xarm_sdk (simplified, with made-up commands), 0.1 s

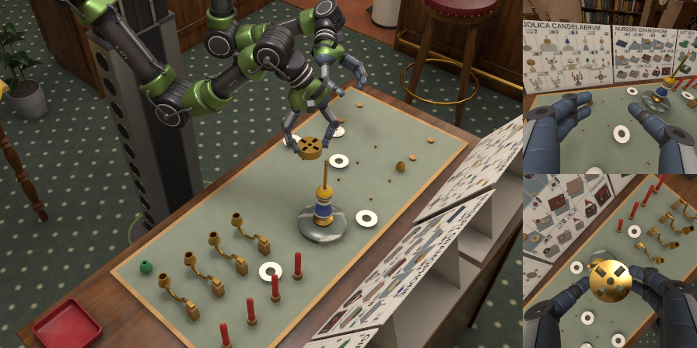R 620 -35 288, 26 -22 -94, -65 -76 0, 50, tips 0 -34 145, 12 34 146, -12 33 146. L 520 252 236, 88 -23 -42, -25 -97 0, 50, tips 0 34 146, 12 -33 146, -12 -34 147. Base. Camera 1182 -725 1112, -50 48 -72, 72 70 -4
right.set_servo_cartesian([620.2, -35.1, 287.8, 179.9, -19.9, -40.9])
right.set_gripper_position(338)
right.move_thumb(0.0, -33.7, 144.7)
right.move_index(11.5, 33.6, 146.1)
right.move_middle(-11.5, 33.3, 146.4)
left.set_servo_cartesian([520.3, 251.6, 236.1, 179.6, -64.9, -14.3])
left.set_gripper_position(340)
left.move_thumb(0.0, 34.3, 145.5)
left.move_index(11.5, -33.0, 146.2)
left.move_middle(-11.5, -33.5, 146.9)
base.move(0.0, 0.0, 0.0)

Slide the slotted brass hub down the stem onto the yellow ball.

right.set_servo_cartesian([632.0, -31.6, 288.0, 179.9, -19.9, -40.9])
right.set_gripper_position(239)
right.move_thumb(0.0, -12.2, 138.9)
right.move_index(11.5, 15.8, 142.1)
right.move_middle(-11.5, 16.3, 143.0)
left.set_servo_cartesian([520.2, 251.7, 236.1, 179.6, -64.9, -14.4])
left.set_gripper_position(341)
left.move_thumb(0.0, 33.8, 145.6)
left.move_index(11.5, -32.6, 146.2)
left.move_middle(-11.5, -33.8, 146.9)
